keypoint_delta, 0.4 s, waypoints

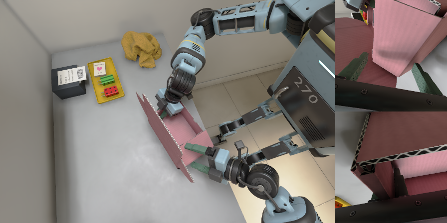R -3 624 264, -37 89 -26, 56 -1 -83, 13. L 110 538 82, -77 53 37, 32 81 -49, 90. Base. Camera 646, 5 91 42, 100 -5 0

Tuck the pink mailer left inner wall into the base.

R501509501501498496495498503 L498513499485467524509515487
